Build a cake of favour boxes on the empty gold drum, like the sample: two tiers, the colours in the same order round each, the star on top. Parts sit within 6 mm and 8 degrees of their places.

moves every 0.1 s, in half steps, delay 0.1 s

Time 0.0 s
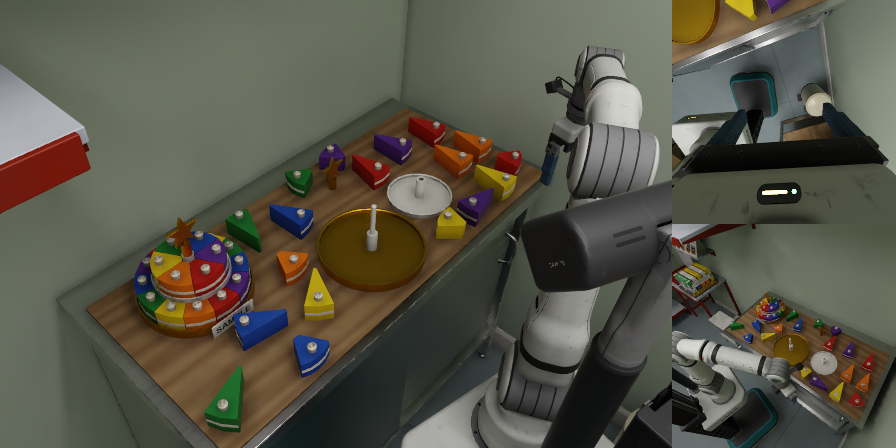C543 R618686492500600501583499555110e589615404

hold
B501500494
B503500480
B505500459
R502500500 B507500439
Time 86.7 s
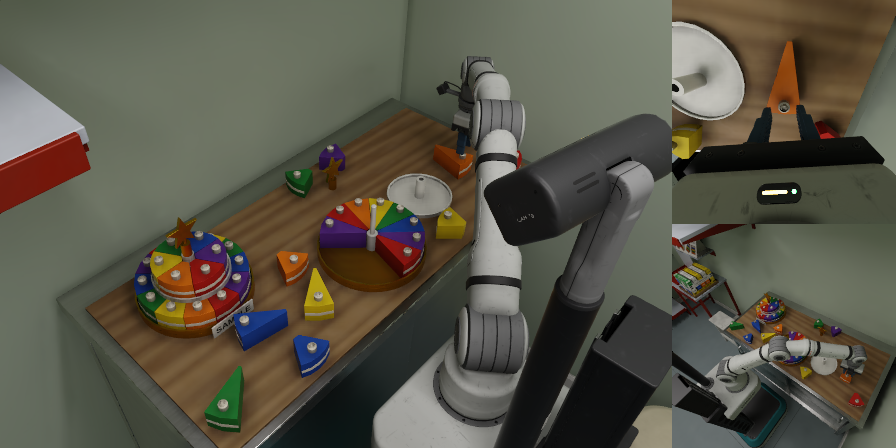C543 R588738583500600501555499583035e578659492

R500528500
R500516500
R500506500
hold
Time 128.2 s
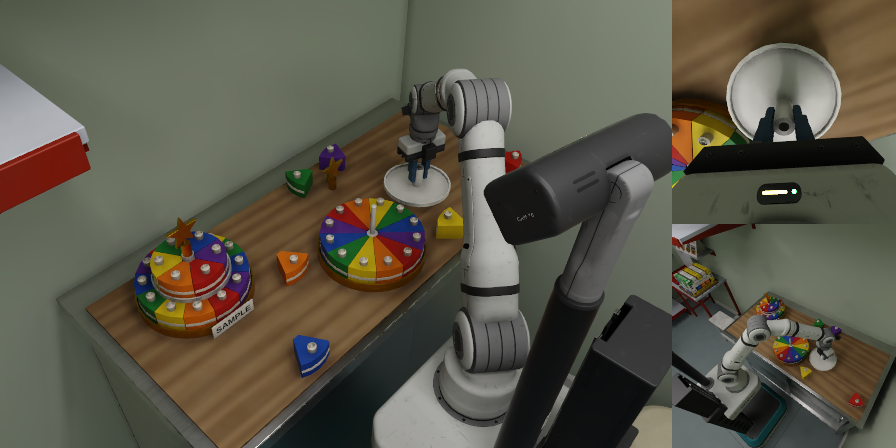C543 R553737554500600501590499544025e562637473

R463418443
R456424434
R453428428
R453434426
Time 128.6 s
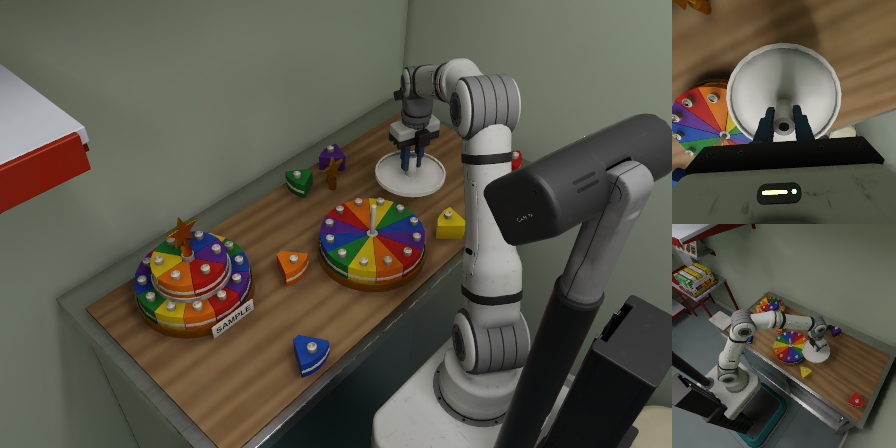C543 R546720542500600501590499544025e561627459

R450438422
R448454419
R443470413
R443486411
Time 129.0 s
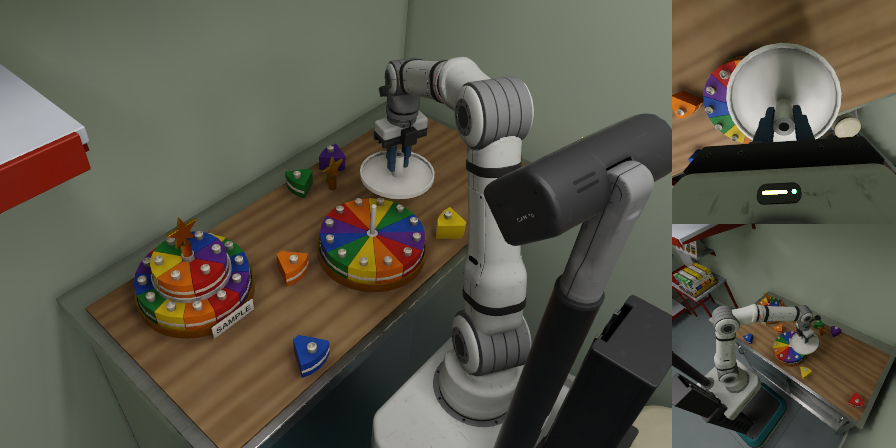C543 R535709526500600501590499544025e559620443

R443494413
R453498426
R464500445
R479500467
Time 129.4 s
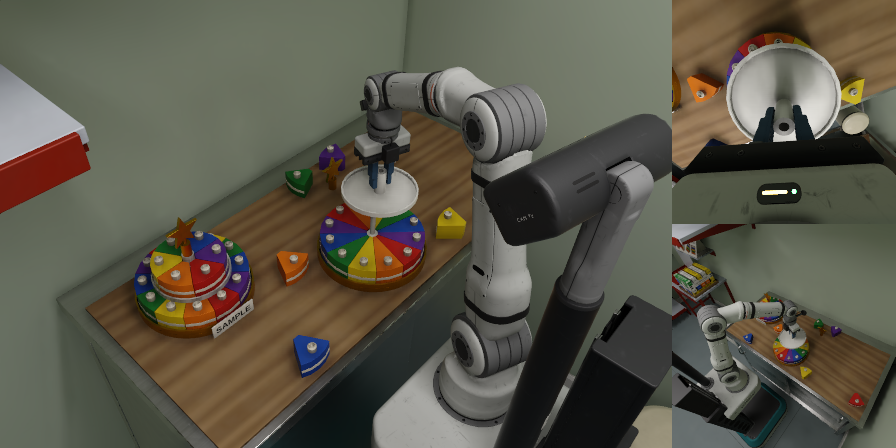C543 R524708509500600501590499545025e560616430

R489500483
R495508495
R498516498
R500516500
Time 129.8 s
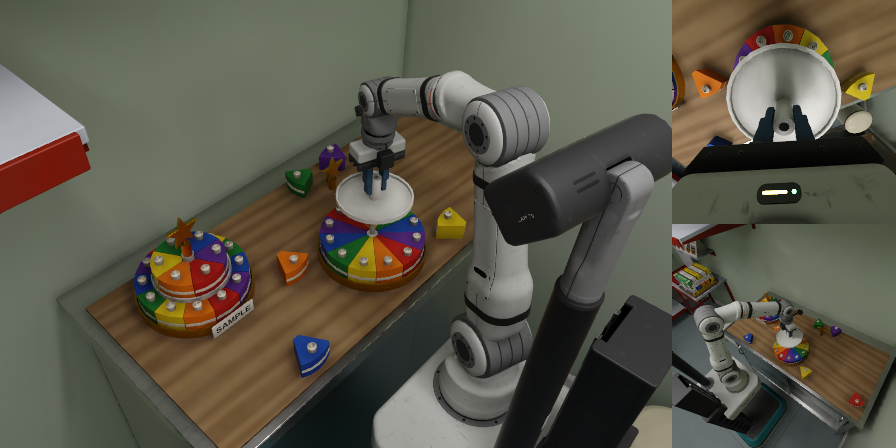C543 R522709505500600501590500544025e560616428

R500508500
R500502500
R500500500
hold
hold
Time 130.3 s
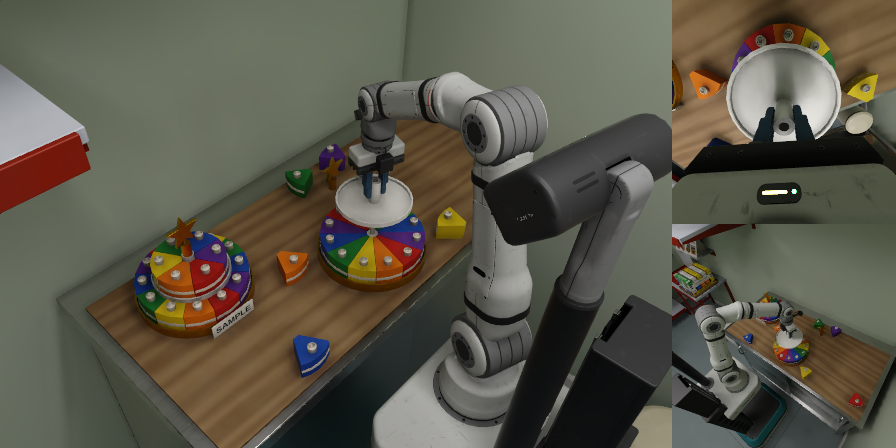C543 R522711506500600501590500544025e559616429

R500508500500500500506
R500516500
R500518500
R500514500
R502512500
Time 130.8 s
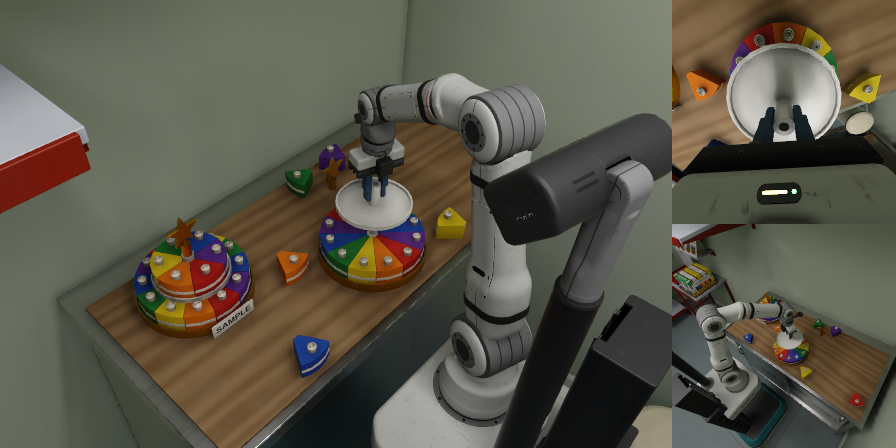C543 R522714506500600501590500544025e559616430

R500514500
R500518500
R500518500
hold
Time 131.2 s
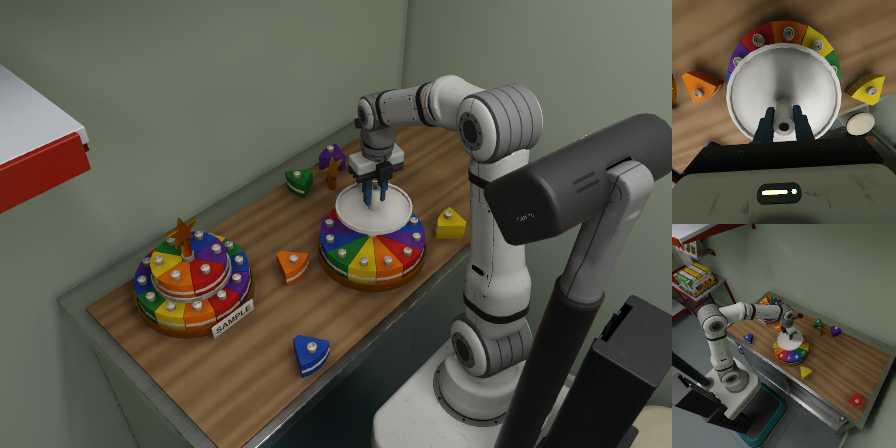C543 R522717506500600501590500544025e558617431

R500502500
hold
hold
R500516500
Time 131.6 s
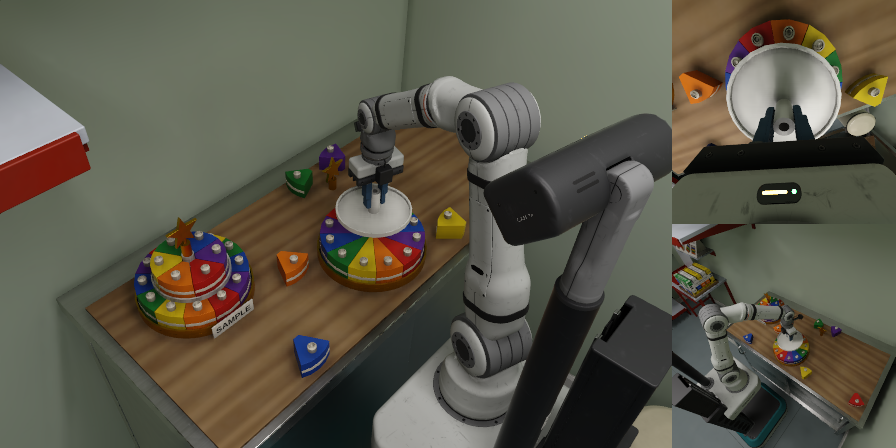C543 R522719506500600501590500544025e558617432

R500534500
R500550500
R500556500
R502552500
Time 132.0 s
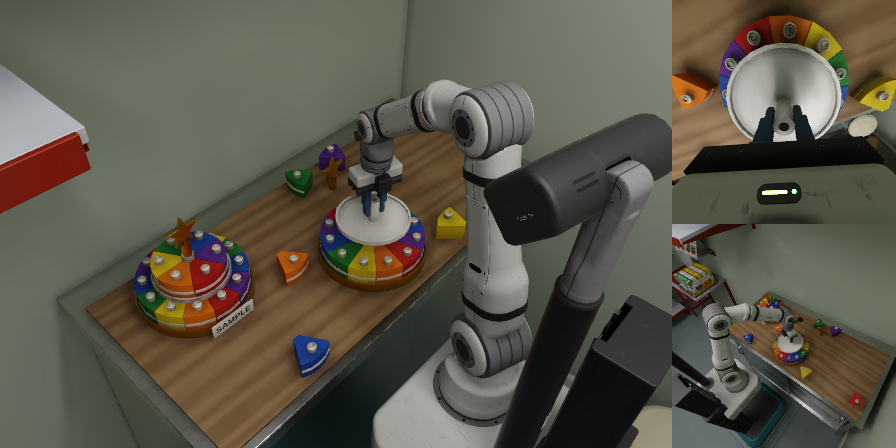C543 R522727506500600501590500544025e556618434

R502544500
R500528500
R500518498
R500510498
